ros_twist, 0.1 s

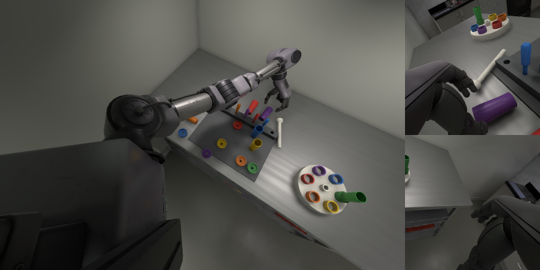R 486 -386 1139, 0 0 -100, 100 0 0, 96, tips 15 -12 123, 26 105 124, 5 106 125, -16 106 122, -40 102 103. L 597 438 925, -18 -15 -97, -63 78 0, 54, tips 15 -12 124, 24 -81 126, 5 -81 125, -11 -40 66, -27 -38 59. Base. Head 81 66. Camera 169 59 1530, 6 40 -91, 99 -15 0

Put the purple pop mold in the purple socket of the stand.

right_twist: {linear: {x: 0.000, y: 0.000, z: 0.000}, angular: {x: 0.00, y: 0.00, z: 0.00}}
right_gripper: {position: 0.096}
right_thumb: {thumb_x: 0.000, thumb_y: 0.000, thumb_z: 0.000}
right_index: {index_x: 0.000, index_y: 0.000, index_z: 0.000}
right_middle: {middle_x: 0.000, middle_y: 0.000, middle_z: 0.000}
right_ring: {ring_x: 0.000, ring_y: 0.000, ring_z: 0.000}
right_little: {little_x: 0.000, little_y: 0.000, little_z: 0.000}
left_twist: {linear: {x: -0.007, y: -0.009, z: -0.097}, angular: {x: 0.00, y: 0.00, z: 0.00}}
left_gripper: {position: 0.054}
left_thumb: {thumb_x: 0.000, thumb_y: 0.000, thumb_z: 0.000}
left_index: {index_x: 0.000, index_y: 0.000, index_z: 0.000}
left_middle: {middle_x: 0.000, middle_y: 0.000, middle_z: 0.000}
left_ring: {ring_x: 0.000, ring_y: 0.000, ring_z: 0.000}
left_little: {little_x: 0.000, little_y: 0.000, little_z: 0.000}
cmd_vel: {linear: {x: 0.000, y: 0.000}, angular: {z: 0.00}}
head: {pan: 0.00, tilt: 0.00}
